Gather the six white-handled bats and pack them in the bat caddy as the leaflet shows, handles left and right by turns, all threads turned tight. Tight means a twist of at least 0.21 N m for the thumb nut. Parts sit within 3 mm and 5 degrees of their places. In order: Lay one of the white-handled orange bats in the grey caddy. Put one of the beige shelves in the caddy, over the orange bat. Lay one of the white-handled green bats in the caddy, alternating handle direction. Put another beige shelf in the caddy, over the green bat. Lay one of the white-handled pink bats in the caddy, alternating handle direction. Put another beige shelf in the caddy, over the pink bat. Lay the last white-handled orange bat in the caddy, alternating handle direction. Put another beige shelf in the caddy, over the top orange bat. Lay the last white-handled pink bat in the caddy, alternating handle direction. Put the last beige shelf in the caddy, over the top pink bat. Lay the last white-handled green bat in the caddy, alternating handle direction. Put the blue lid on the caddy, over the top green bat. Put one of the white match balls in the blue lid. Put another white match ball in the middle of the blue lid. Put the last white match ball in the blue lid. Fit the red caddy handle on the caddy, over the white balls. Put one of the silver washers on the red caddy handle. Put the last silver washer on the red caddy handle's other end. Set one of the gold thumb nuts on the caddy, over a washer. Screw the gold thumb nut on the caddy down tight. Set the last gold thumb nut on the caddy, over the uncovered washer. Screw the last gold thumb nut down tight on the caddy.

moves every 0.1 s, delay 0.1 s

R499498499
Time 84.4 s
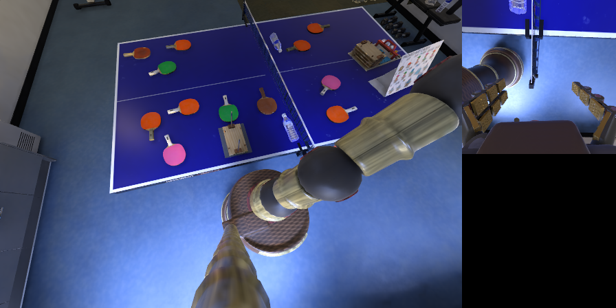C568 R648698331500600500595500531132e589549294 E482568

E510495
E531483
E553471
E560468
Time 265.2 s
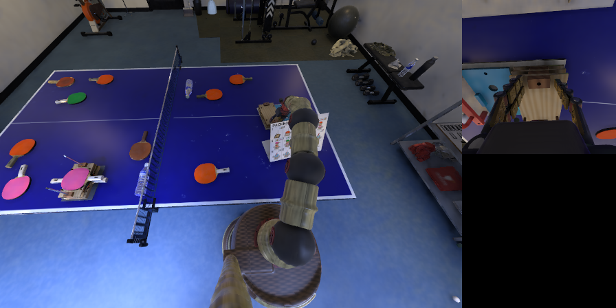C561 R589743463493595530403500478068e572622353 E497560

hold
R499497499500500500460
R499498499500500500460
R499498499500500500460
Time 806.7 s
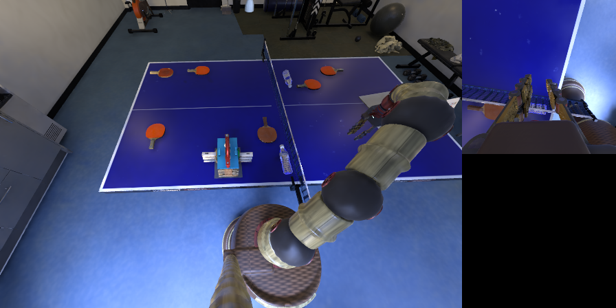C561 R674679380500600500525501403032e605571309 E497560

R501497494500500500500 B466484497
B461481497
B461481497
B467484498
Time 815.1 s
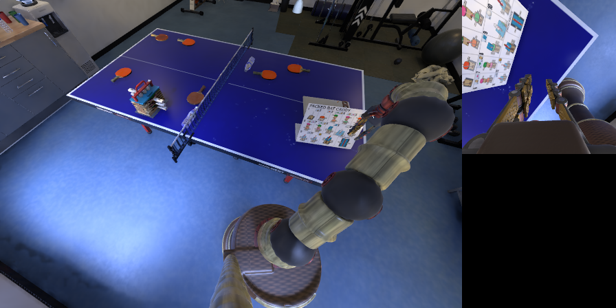C561 R674679381500600500525500403032e604572310 E497560

B490465508
B489462509
B488460509
B488458509
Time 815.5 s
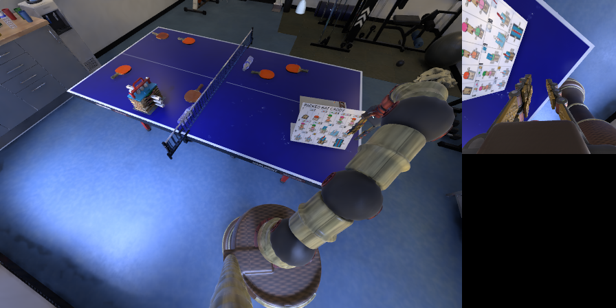C561 R674679381500600500525500403032e604572310 E497560

B488457510
B487455511
B486453511
B486452511
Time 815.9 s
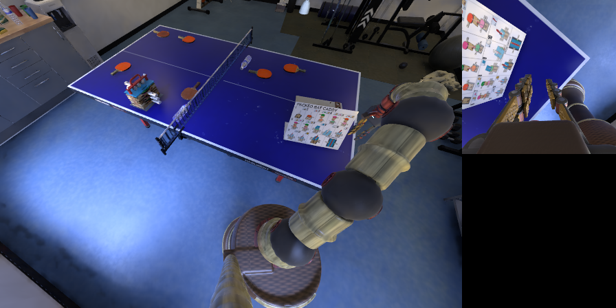C561 R674679381500600500525500403032e603572310 E497560

B486451511
B486450511
B485449512
B485448512
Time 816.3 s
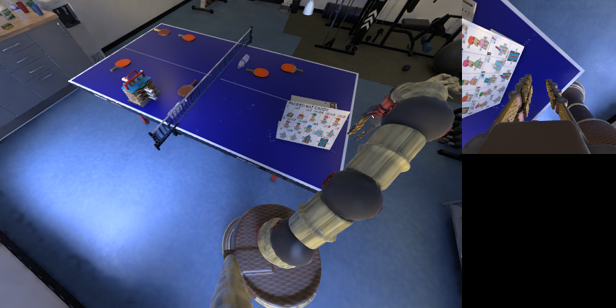C560 R674679381500600500525500403032e603572310 E497560

B485447512
B484447512
B484446512
B485446512
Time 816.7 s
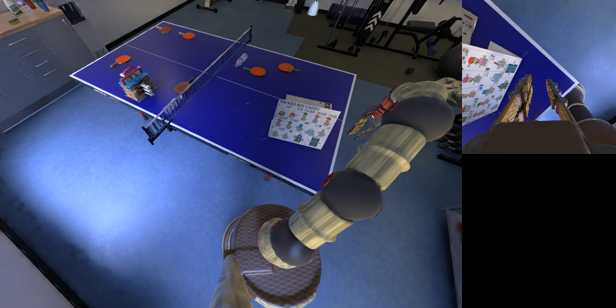C561 R674679381500600500525500403032e603572310 E497560

B485446513
B484446513
B484446512
B485446512
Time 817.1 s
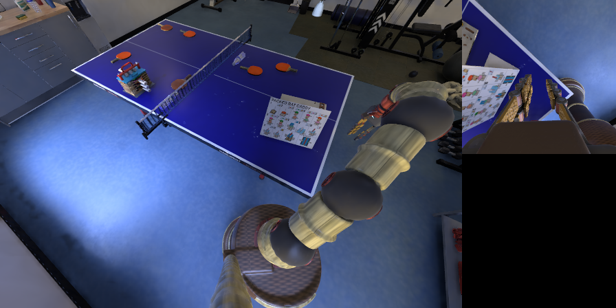C561 R674679381500600500525500403032e603572310 E497560

B485447512
B485447512
B485448512
B485449512
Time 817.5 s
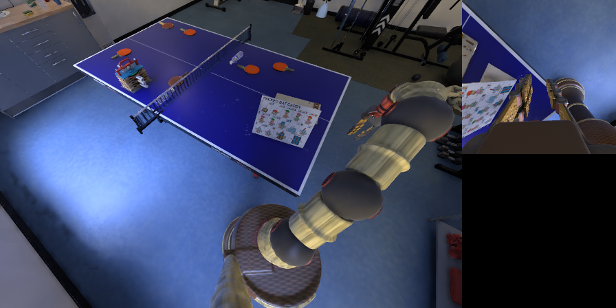C560 R674679381500600500525500403032e603572310 E497560

B485450512
B486451511
B486453511
B487454511
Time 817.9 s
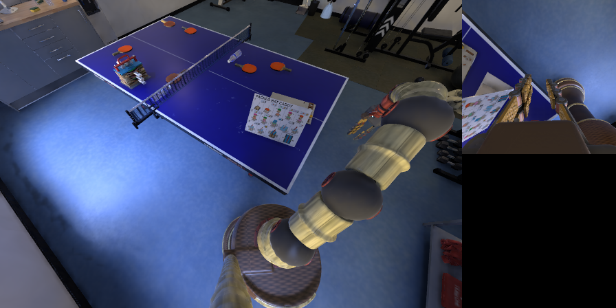C560 R674679381500600500525500403032e603571310 E497560

B487455510
B488457510
B488459510
B488461509
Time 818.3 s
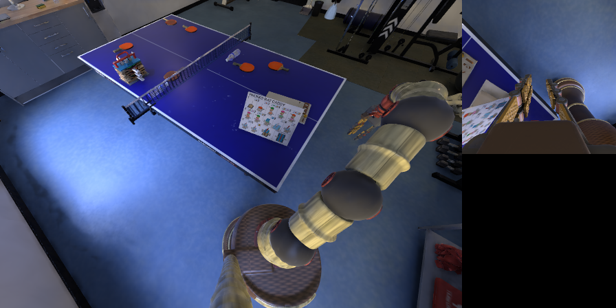C560 R674679381500600500525500403032e603572310 E497560

B489463508
B490465508
B491467508
B491469507
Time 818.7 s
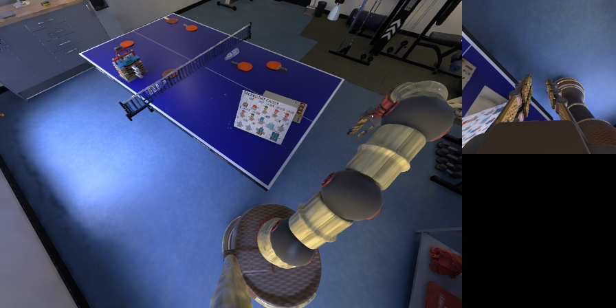C560 R674679381500600500525500403032e603571310 E497560

B492472506
B492474506
B493477505
B494480505
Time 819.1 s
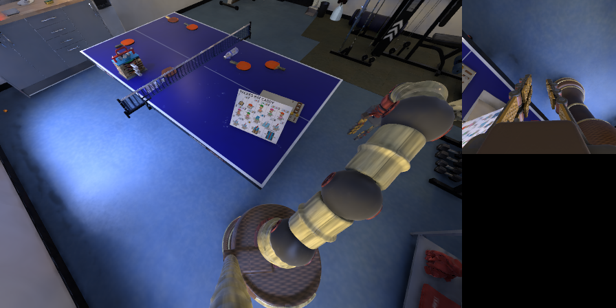C560 R674679381500600500525500403032e603571310 E497560

B495482504
B496484504
B496487503
B497490502
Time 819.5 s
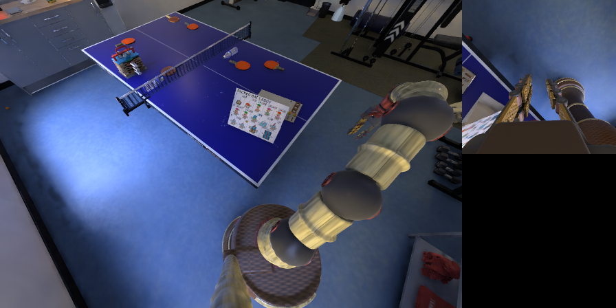C560 R674679381500600500525500403032e604571310 E497560

B498493502
B499496501
B499498501
B500495506
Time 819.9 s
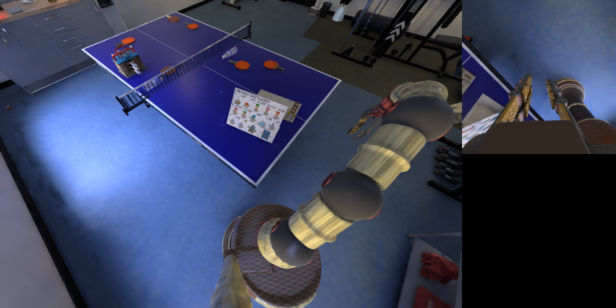C560 R674679381500600500525500403032e604571310 E497560

B502488514
B503480523
B503472533
B505464542
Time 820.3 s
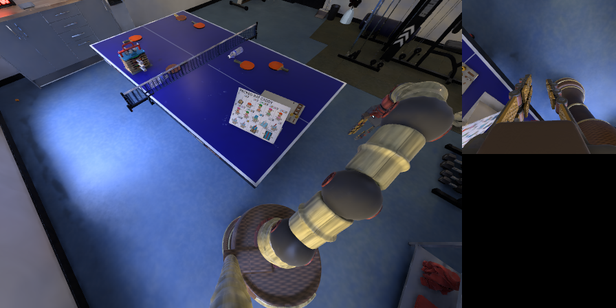C560 R675679381500600500525500403032e606572309 E497560

B506457549
B507451556
B508447562
B509444566
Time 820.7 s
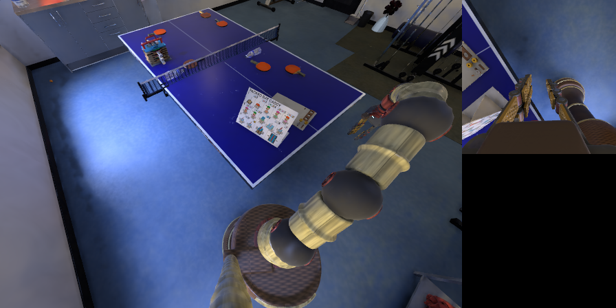C560 R675679381500600500525500403032e605572309 E497560

B509441568
B509439569
B510439570
B510441569
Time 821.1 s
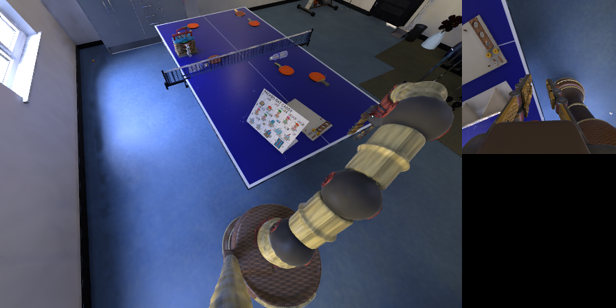C560 R674679381500600500525500403032e604572308 E497560

B509443566
B508447561
B507452556
B506457550
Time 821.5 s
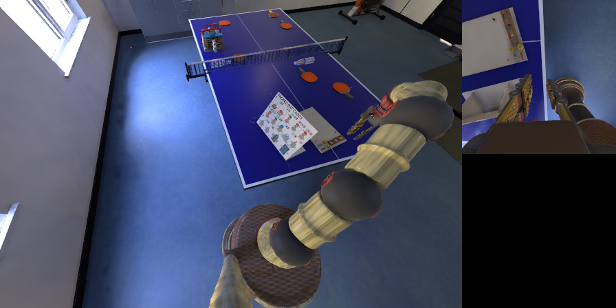C560 R673679381500600500525500403032e603571308 E497560

B505463542
B504470534
B503479525
B501487515
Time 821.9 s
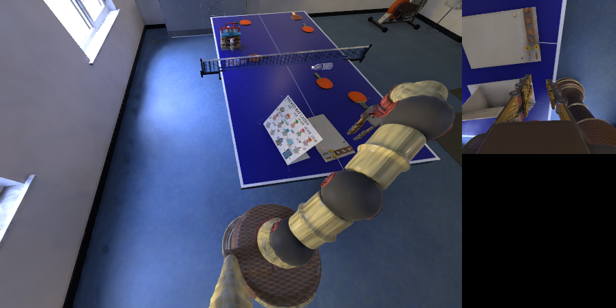C561 R673679381500600500525500403032e603571309 E497560

hold
hold
hold
hold
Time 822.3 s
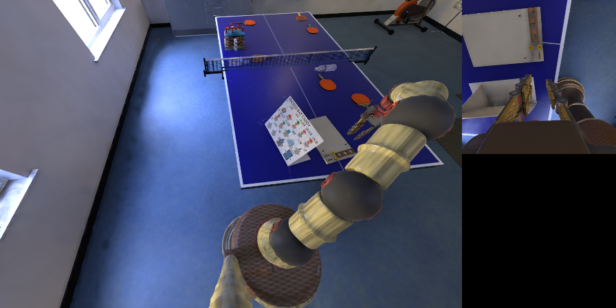C560 R673679381500600500525500403032e605571309 E497560

hold
hold
hold
hold
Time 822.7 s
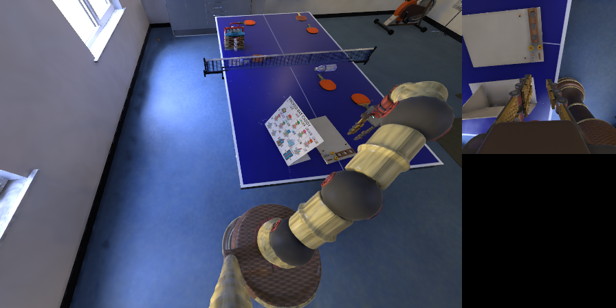C561 R674679381500600500525500403032e605572310 E497560

R499504500
R501512503
R503525507500499500500
R505535510500498500500
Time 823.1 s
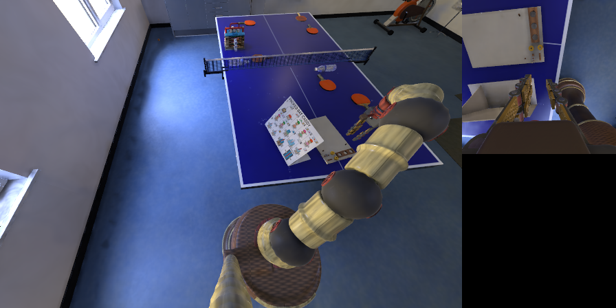C560 R675683382500600500525500403032e606573311 E497560

R505544511
R505548511500499499500
R504550509501499499500
R503551507501498499500
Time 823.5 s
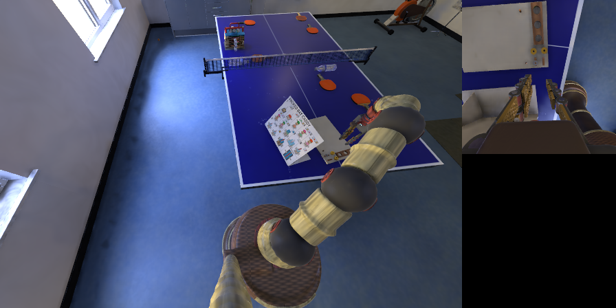C561 R677703387499600499527499404032e611586317 E497560

R502552505
R502552504
R501552502
R500551500
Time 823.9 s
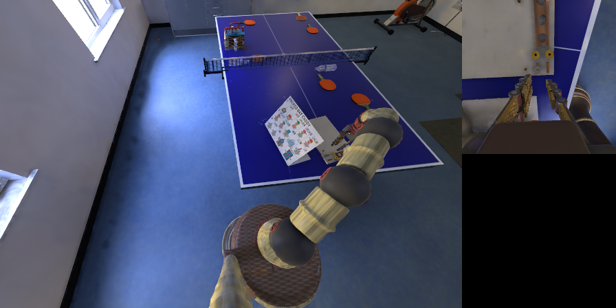C561 R679727390499600499529499404032e616602323 E497560

R499548499
R499541499
R499529499
R499517499
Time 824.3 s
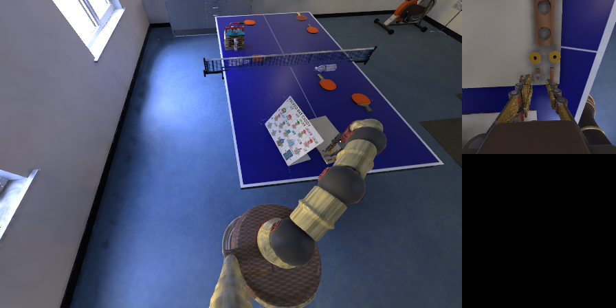C561 R679747390499600499529499404032e618617325 E497560

R499507499
hold
hold
hold
R499499499
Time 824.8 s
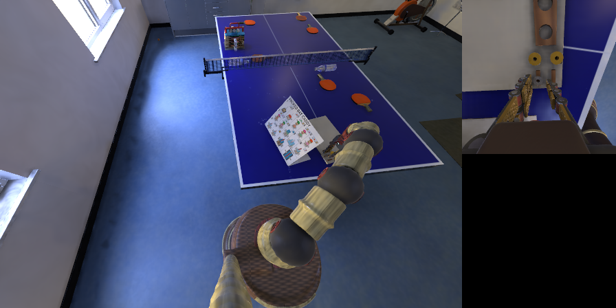C561 R679751390500600500529500404032e619621326 E497560

R499501499
R499502499
R499502499
R499502500501499500500
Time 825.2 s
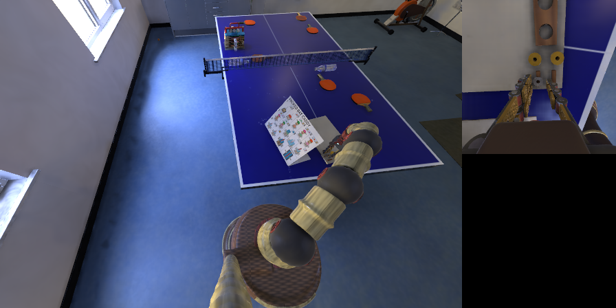C561 R679752390500600500529500404032e619622326 E497560

R499503500
R499503499
R499502499
R499501499
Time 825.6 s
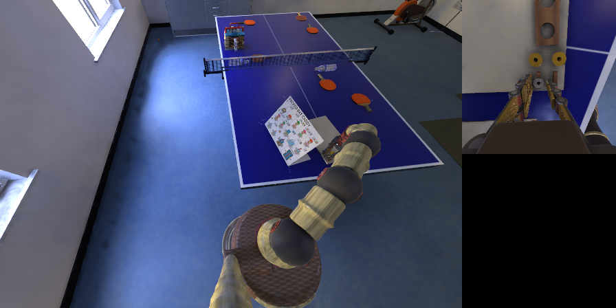C561 R679754390500600500530500404032e619624326 E497560

R499501499
R499500499
hold
R499498499500500500487
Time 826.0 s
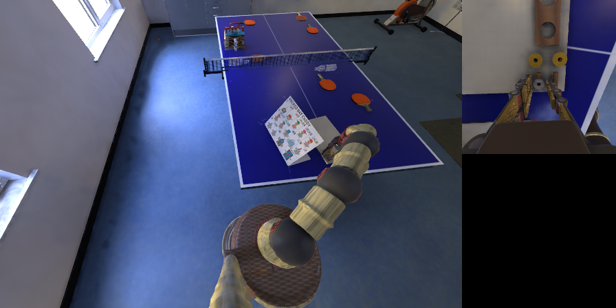C561 R679755390500600500530501405032e619625326 E497560

hold
hold
hold
hold
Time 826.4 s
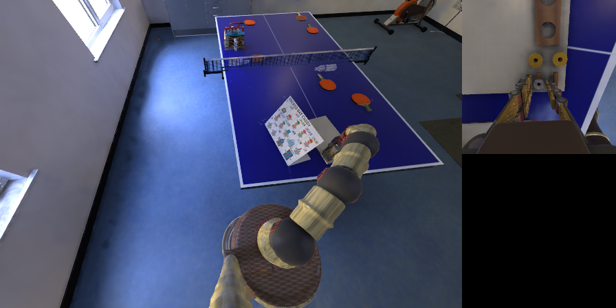C561 R679755390500600500530500405032e619625327 E497560

hold
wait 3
R499498498500500500495
hold
hold
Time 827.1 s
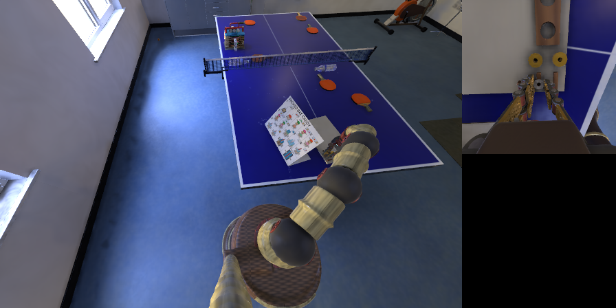C561 R679755390500600500530500405022e619625326 E497560

hold
hold
hold
hold
R499491499
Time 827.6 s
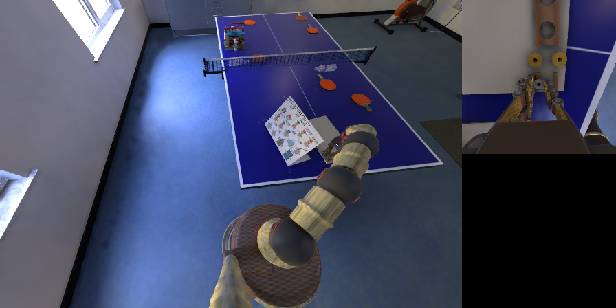C561 R679755390500600500530500405022e619625326 E497560

R499483499
R499470499
R498461498
R498451498
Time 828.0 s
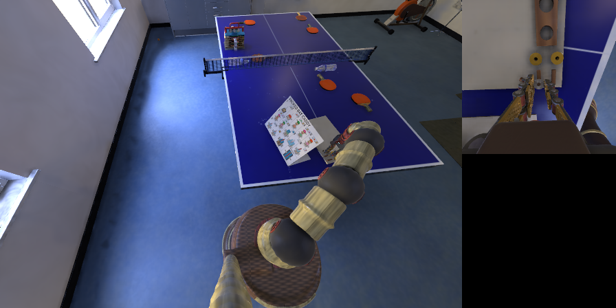C561 R679747390500600501530501405022e618620326 E497560

R498447498
R499444499
R499444499
R499444499
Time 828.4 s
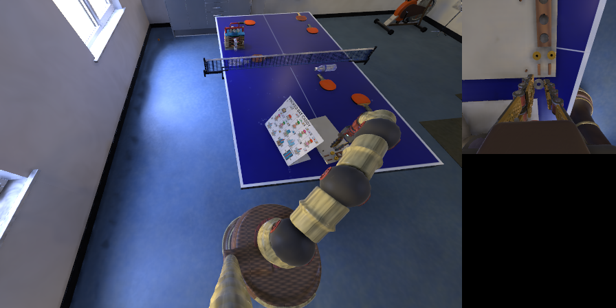C561 R679725390500600501530501405022e616604323 E497560

R498445498
R497444498
R494445497
R485450496500497500500
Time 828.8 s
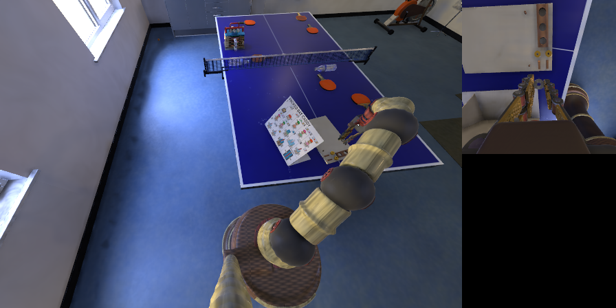C561 R678702390500600501530501405022e612590319 E497560

R475458494500495500500
R463470491499493500500
R454481489499491501500
R449490488499490501500
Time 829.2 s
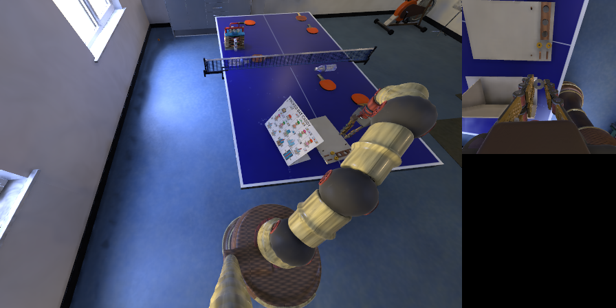C560 R666687388501600501538501407022e604575314 E497560

R447495488499490501500
R446498488500489501500
R447497488500489501500
R447496487500489501500
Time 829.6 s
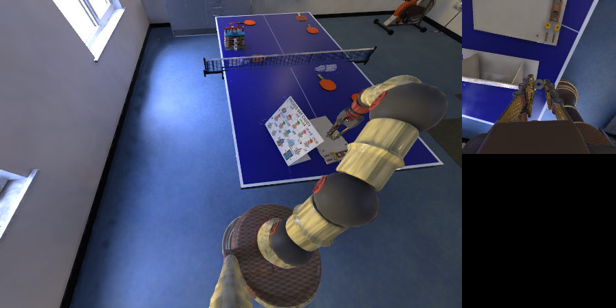C561 R644685383500600501552500415022e591563309 E497560

R447497488499489501500
R447497488499490500500
R447497488500490500500
R447497488500489501500
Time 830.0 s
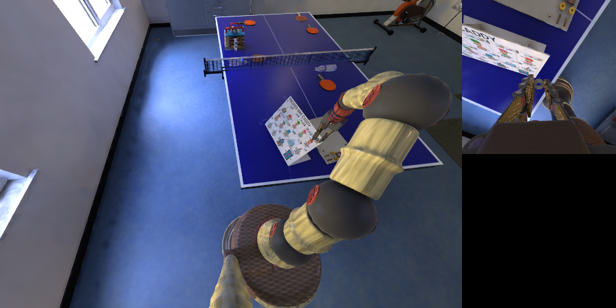C560 R622684378501600500565500424022e579555304 E497560

R447497488500489501500
R447497488500490501500
R447497488500490501500
R447497488499489501500
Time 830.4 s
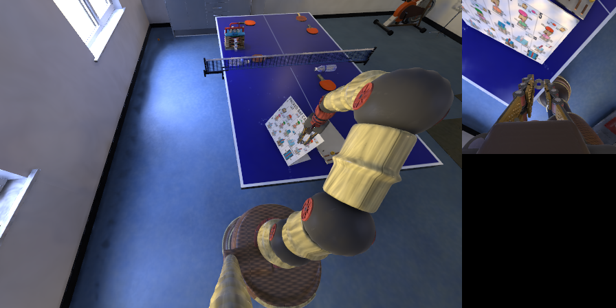C560 R599684373501600501576500435022e568548298 E497560

R447497488499489501500
R447497488500490501500
R447497488500490501500
R448497488500489501500
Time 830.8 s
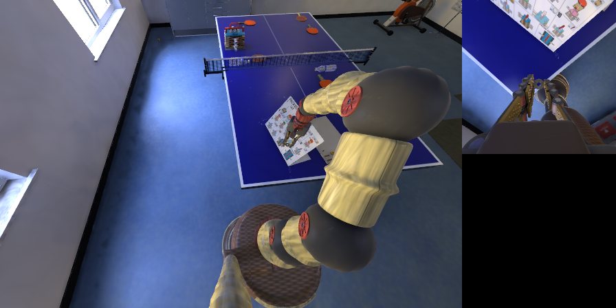C560 R577683368501600501585499448022e558544292 E497560

R448497488500489501500
R448497488499489502500
R448497488499489502500
R448497488500490501500
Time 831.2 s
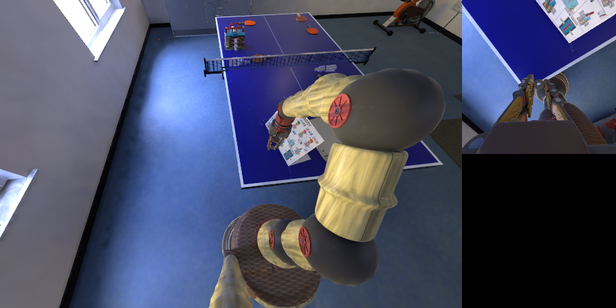C560 R554682364501600500593499463022e550542287 E497560

R448497489500490501500
R448497488500489501500
R448497489500489502500
R448497489500490502500
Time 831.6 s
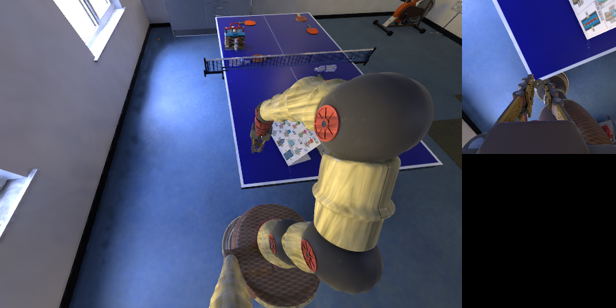C560 R532682359501600501598499478022e543540283 E497560

R449497489499490502500
R449497489499489501500
R450497489500489501500
R455497490500491501500
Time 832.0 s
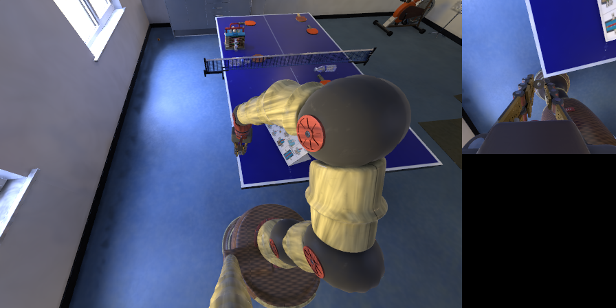C560 R510681354501600500600499494022e536540281 E497560

R462497491500493502500
R474498494500495502500
R484498496500496501500
R493498498
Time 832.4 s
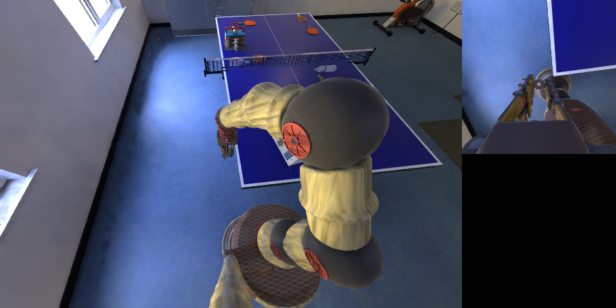C560 R495681351501600501600499504022e532541281 E497560

hold
R501498500500500501500
hold
hold
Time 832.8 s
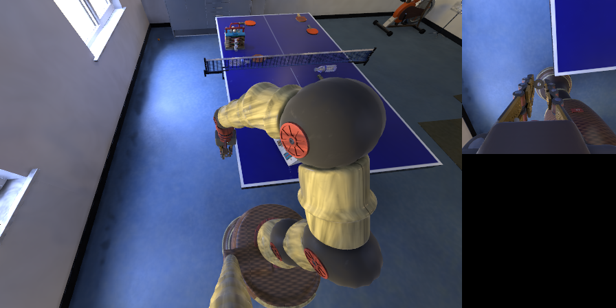C560 R494681351500600500600500505022e531541281 E497560

hold
hold
R502499499
R503499499
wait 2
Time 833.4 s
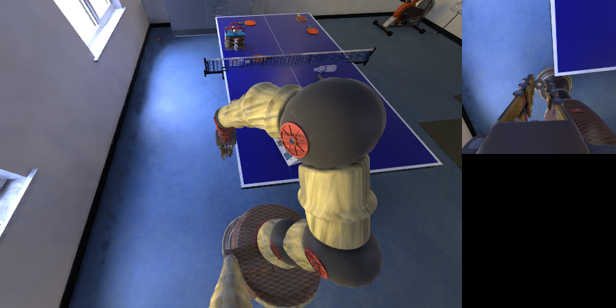C560 R494681351500600500600500505022e531541281 E497560

hold
B500502498
B500507492
B499514484
B499522475
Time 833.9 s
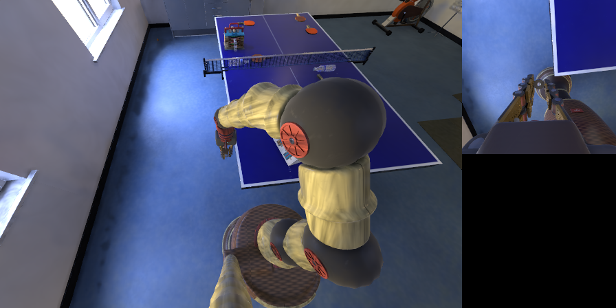C560 R494681351500600500600500505022e530541281 E497560

B499529466
B499536458
B498541452
B498546446
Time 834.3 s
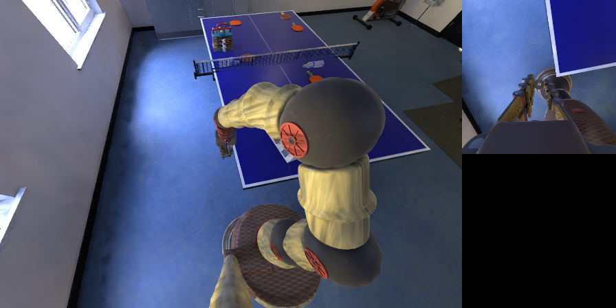C560 R494681351500600500600500505022e530541281 E497560

B499551441
B499555438
B499556436
B500557434
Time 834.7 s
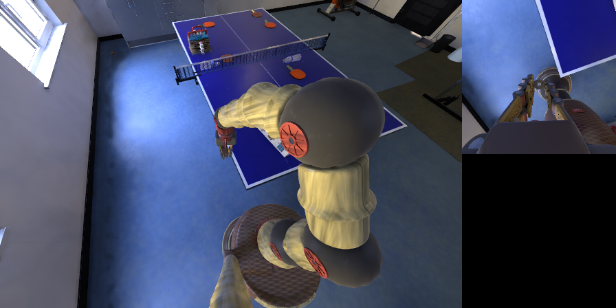C560 R494681351500600500600500505022e530541282 E497560

B500558434
B499557435
B499554438
B499550442
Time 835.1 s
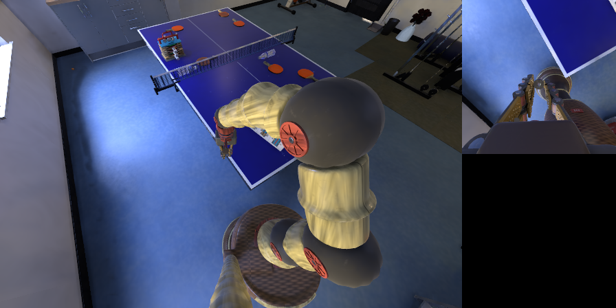C560 R494681351500600500600500505022e531541282 E497560

B499546446
B499542452
B499536459
B499529467
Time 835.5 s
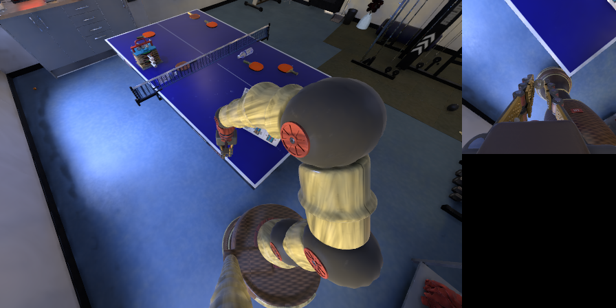C560 R495681351500600500600500505022e532541281 E497560

B499522475
B499514483
B500507492
B500503498
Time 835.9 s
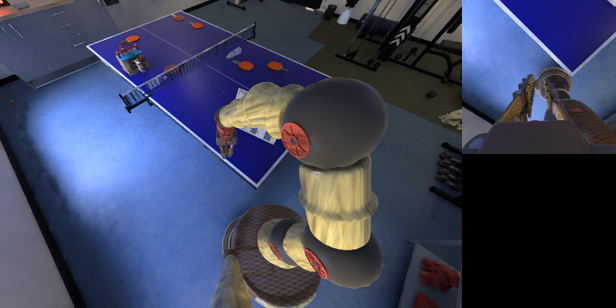C560 R495681351500600500600500505022e533541281 E497560

B501505499
B503510498
B505515496
B506520495
